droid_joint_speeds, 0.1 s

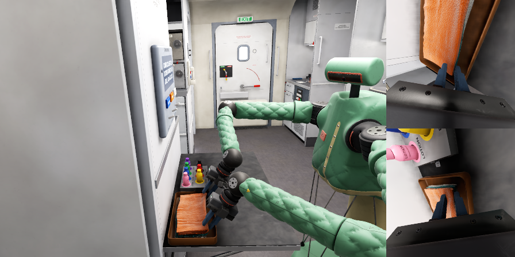R joints 94 14 -102 105 -125 81 8, 765 154 58, 57 -1 -82, -82 1 -57, 19. L joints 72 68 -78 120 53 -68 -34, 768 370 58, 57 -1 -82, -82 1 -57, 19. Torso joints 578. Base. Camera 776 1135 694, 4 -95 -31, -100 -2 -5

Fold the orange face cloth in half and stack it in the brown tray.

[0.06, 0.00, 0.06, 0.10, 0.07, 0.09, 0.04, 0.82, 0.03, 0.06, 0.04, 0.10, 0.05, -0.07, 0.01, 0.83, 0.000, 0.000, 0.000, 0.00]
